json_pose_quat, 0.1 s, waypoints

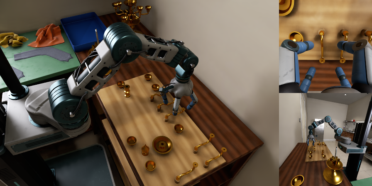R 615 -97 89, -1 0 -100, 63 78 0, 88, tips 0 -53 158, 54 0 157, 0 54 157, -54 0 158. Base. Camera 224 -656 853, 24 65 -72, 94 -35 -1
{"arm": {"position": [0.615, -0.097, 0.089], "rotation": [0.003, -0.331, -0.944, -0.001], "gripper": 0.088, "thumb": [0.000, -0.053, 0.158], "index": [0.054, 0.000, 0.157], "middle": [0.000, 0.054, 0.157], "ring": [-0.054, 0.000, 0.158]}, "base": [0.000, 0.000, 0.000]}

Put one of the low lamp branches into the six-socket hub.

{"arm": {"position": [0.621, -0.108, 0.087], "rotation": [0.000, -0.332, -0.943, -0.001], "gripper": 0.089, "thumb": [0.000, -0.054, 0.158], "ring": [-0.054, 0.000, 0.157]}, "base": [0.000, 0.000, 0.001]}
